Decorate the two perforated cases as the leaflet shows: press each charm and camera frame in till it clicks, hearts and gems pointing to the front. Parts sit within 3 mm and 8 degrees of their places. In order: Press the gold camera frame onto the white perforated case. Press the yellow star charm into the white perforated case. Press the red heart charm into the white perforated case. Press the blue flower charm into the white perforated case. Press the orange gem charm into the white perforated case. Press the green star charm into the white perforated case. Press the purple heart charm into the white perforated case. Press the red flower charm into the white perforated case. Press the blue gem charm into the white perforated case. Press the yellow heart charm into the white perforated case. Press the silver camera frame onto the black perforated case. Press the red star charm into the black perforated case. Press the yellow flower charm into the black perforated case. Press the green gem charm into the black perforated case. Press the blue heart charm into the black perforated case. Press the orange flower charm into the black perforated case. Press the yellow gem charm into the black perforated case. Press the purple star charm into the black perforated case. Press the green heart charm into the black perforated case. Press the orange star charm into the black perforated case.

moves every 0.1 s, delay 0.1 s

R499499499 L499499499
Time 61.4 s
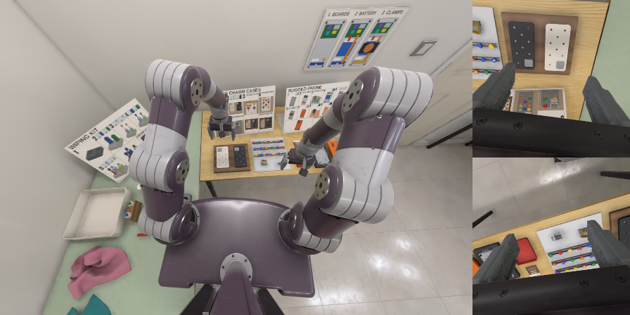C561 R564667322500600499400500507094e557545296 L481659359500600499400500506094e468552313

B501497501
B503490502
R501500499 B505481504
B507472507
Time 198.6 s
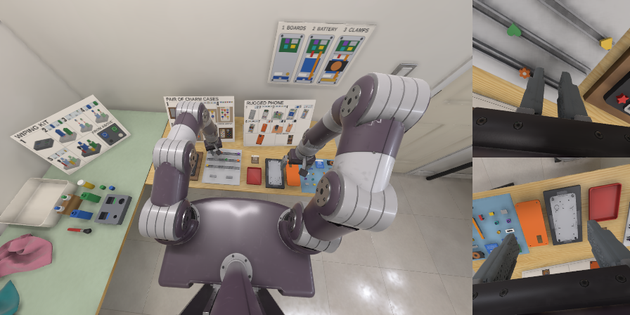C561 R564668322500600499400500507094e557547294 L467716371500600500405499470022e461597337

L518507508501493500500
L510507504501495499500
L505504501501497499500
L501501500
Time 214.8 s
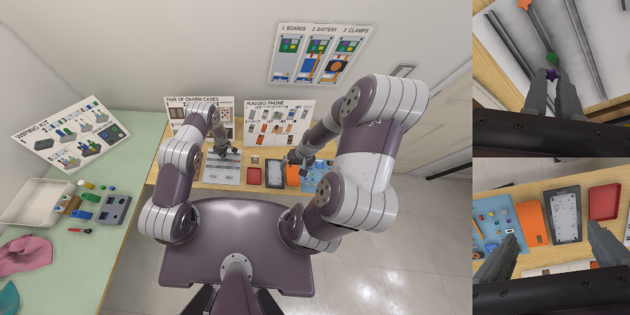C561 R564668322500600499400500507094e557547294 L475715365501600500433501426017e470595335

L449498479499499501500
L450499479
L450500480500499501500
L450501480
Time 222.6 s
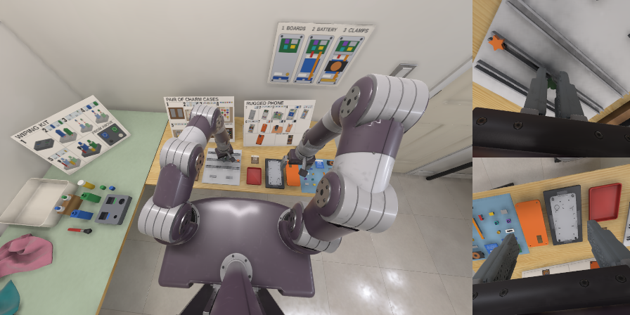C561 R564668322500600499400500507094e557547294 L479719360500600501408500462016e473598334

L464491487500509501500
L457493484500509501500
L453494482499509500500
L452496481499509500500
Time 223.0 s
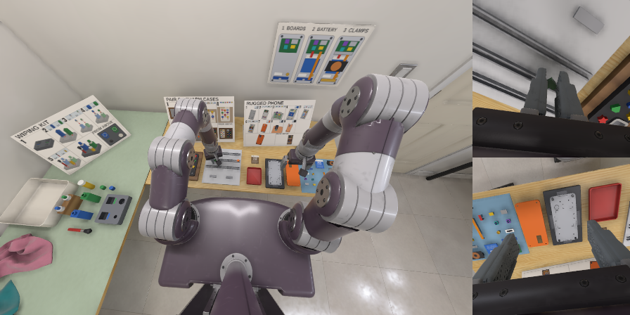C561 R564668322500600499400500507094e557547294 L463715355500600500403500475016e463591334

Re500500500 L453498481500508501500e464494502
L452499481500508501500
L453500482500509501500
L454502482500509501500
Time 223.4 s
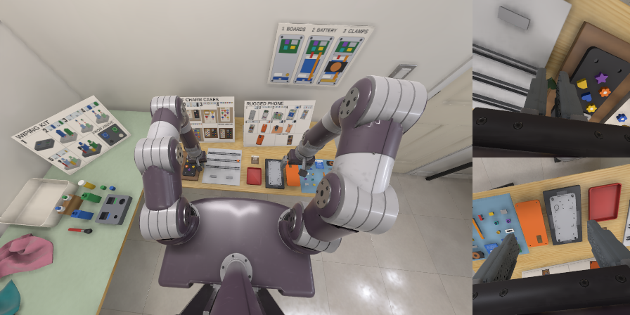C561 R565669322500600499400500507094e557548294 L443715347500600500401500488016e446589334

L456502482499509500500
L462503485499508500500
L469504490500508500500
L478504494500507500500
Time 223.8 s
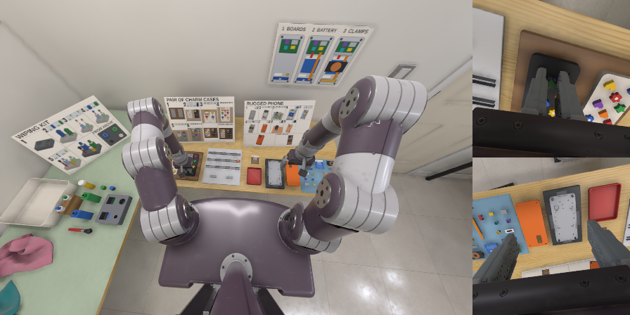C561 R565669322500600499400500507094e557548294 L426716340500600500400500501016e430589331

L486504496500505500500
L494502498500503500500
L499501500
hold
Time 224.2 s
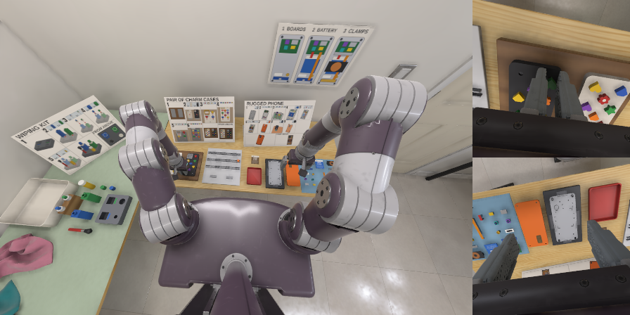C561 R565669322500600499400500507094e557548294 L420718338500600499400500508016e424591330

hold
hold
L500499499
Re499504495
L501502499
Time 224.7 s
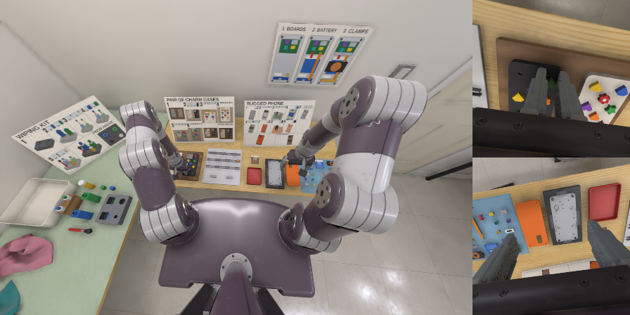C561 R565668322500600499400500507094e557547294 L420718338500600499400500508016e424591330

L501504499500501500500
L501506499
L501507499
L501506499
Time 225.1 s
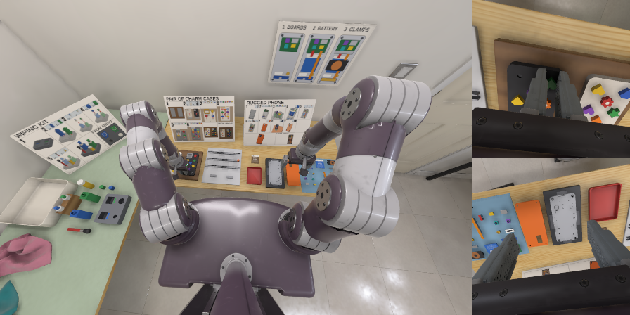C561 R565667322500600499400500507094e557547293 L421719338500600499400500508016e424592330

L500506499
hold
hold
hold
L500502499
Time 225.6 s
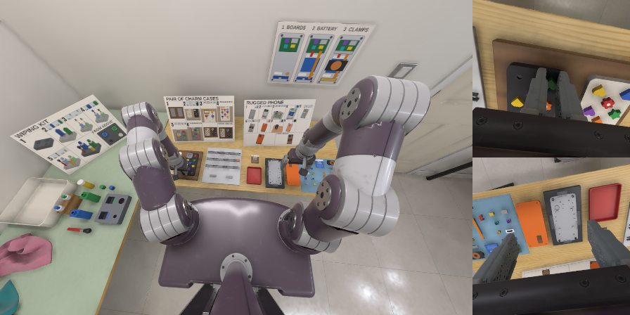C561 R564667322500600499400500507094e556547294 L420719339500600500400500508016e424593331

L500500499500500500510
L500499499500500500506
hold
hold
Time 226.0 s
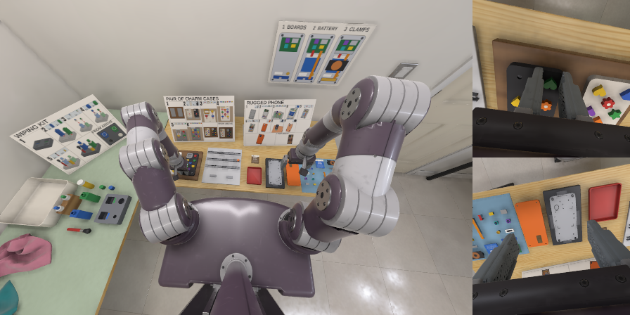C561 R565667322500600499400500507094e557547293 L421719338500600500400500508022e424593330

L500498499
L500494499
L502490499500499500500
L510490502500497500500
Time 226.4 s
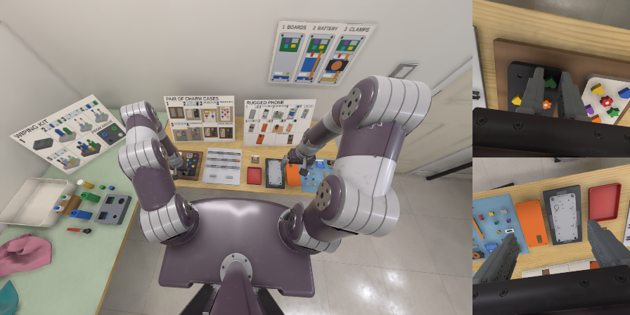C561 R565667322500600499400500507094e557547293 L420718338500600500400500508022e424592330

L520491505500494500500
L531492507500493500500
L540494509500493500500
L547495511500493500500
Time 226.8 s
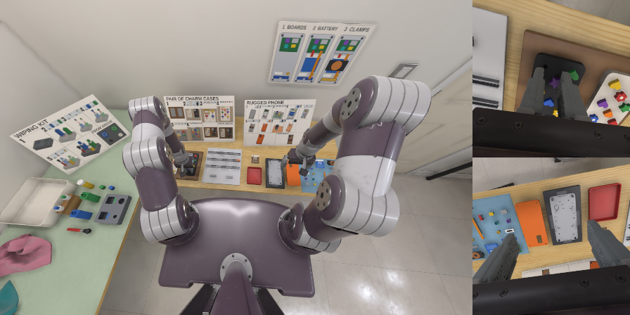C561 R565667322500600499400500507094e557547293 L431714341500600500400500500022e432588331

L552496512500493500500
L553498514500493500500
L554499514500493500500
L554499514501493500500
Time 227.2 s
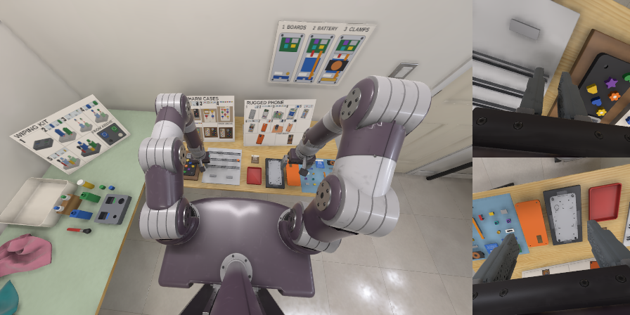C561 R564667322500600499400500507094e556547293 L453713347500600500401500488022e450587335

L554500513501493499500
L553501513500492499500
L553502514500492499500
L553503513501493499500
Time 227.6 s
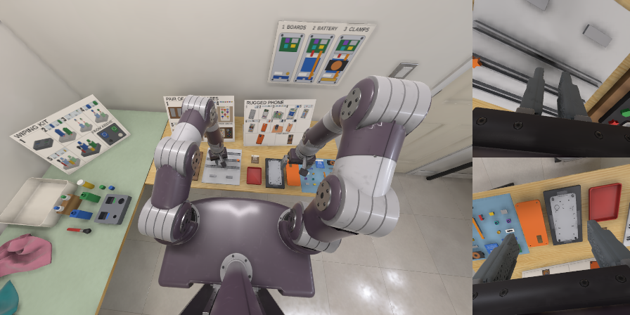C561 R564667322500600499400500507094e556547293 L476714353499600500403499477022e469589334

L550504512501493499500
L542505510500493499500
L533506508500493499500
L522506506501494499500
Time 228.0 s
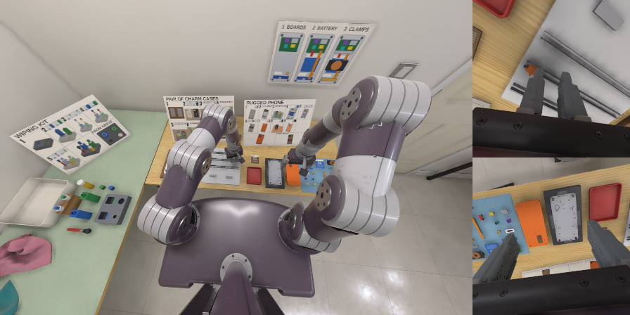C561 R564667322500600499400500507094e556547293 L495716359499600500406499467022e483595331

L513506503501496499500
L506504502
hold
L500500500500500499500
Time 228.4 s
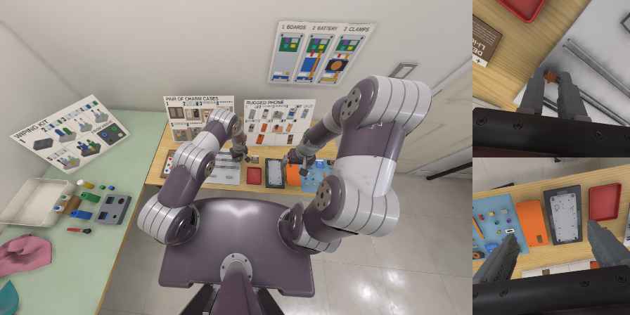C561 R564667322500600499400500507094e556547293 L501718360499600500408499462022e487599330

hold
L499499499
hold
L499500499
L499504499
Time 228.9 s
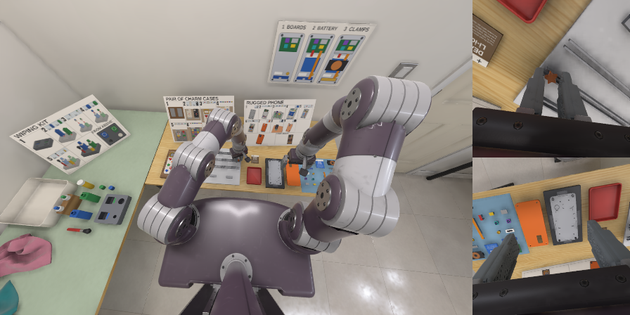C561 R564667322500600499400500507094e556547293 L501719360500600500408500462022e487599331

L499507499500499500500
L499507500
L499505500
hold
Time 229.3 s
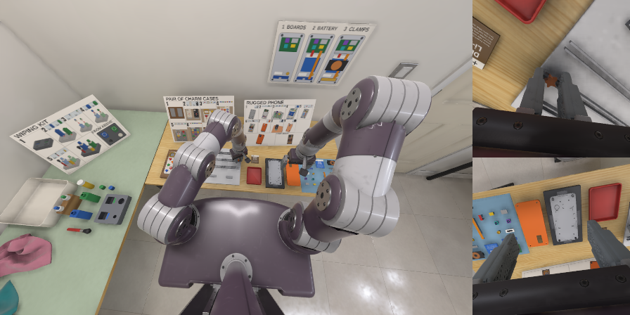C561 R564667322500600499400500507094e556547293 L501721360500600500408500461022e487602331

hold
L499499499500500500478
hold
L500499499
